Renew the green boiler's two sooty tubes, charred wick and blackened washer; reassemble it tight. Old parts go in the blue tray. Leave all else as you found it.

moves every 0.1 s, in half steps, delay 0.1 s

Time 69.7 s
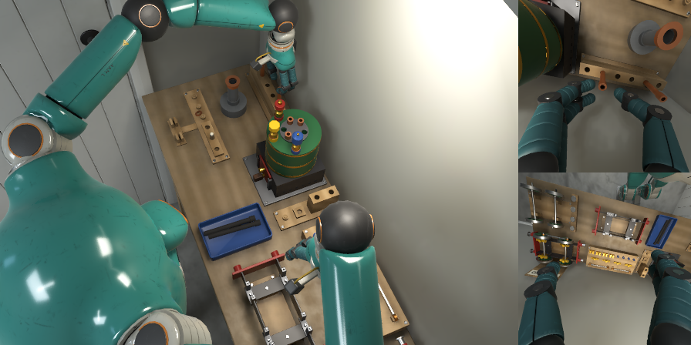C561 R527720317500600499439501579126t500425646i512574647m488574647e525690249 L514775469503600502446500584026t500522646i512479647m488479647e443699446

L504538502
L504544502
L504536502
L503520500
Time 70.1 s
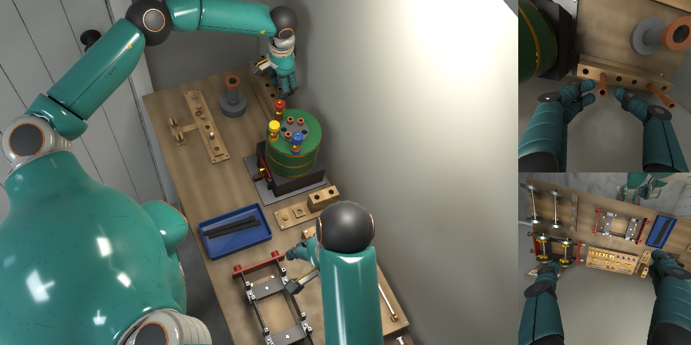C561 R527720318500600499439501579126t500425646i512574647m488574647e525690249 L514781469503600502446500584026t500522646i512479647m488479647e444703446

hold
hold
Lt500495500i500504500m500505500
Li500505500m500506500
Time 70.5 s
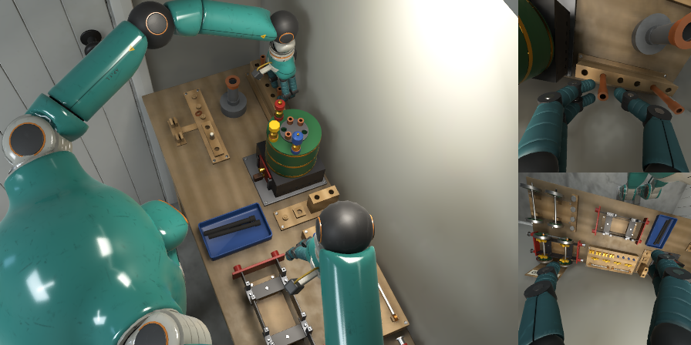C561 R527720317500600499439501579126t500425646i512574647m488574647e525690249 L515784469503600502446500584026t500522646i512479647m488479647e445705446

Lt500495500i500505500m500506500
Lt500495500i500505500m500506500
Lt500495500i500505500m500506500
Lt500495500i500505500m500506500
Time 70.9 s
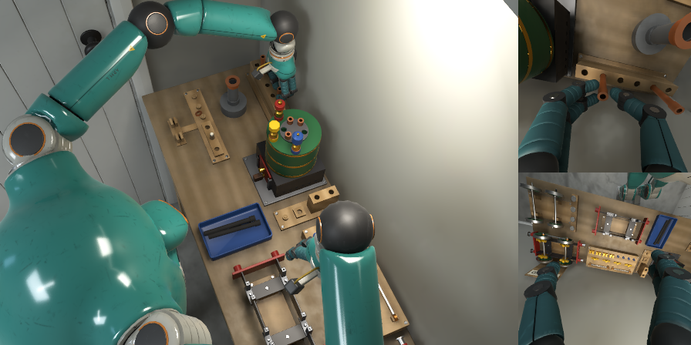C561 R527720317500600499439501579126t500425646i512574647m488574647e525690249 L515784469503600502446500584013t500515646i512485647m488486647e445705446

Lt500495500i500505500m500506500
Lt500497500i500505500m500506500
Lt500498499i500502499m500502499
Lt500494497i500504498m500504497
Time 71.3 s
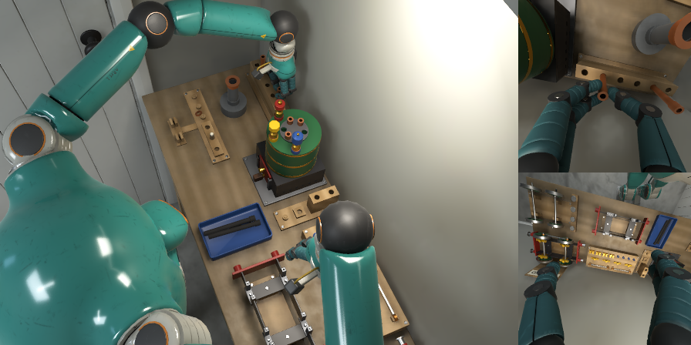C561 R527720317500600499439501579126t500425646i512574647m488574647e525690249 L515784469503600502446500584005t500512646i512489647m488491648e445705446

Lt500490495i500506497m500507496
Lt500490495
Lt500490496i500507497m500508497
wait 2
L501476502
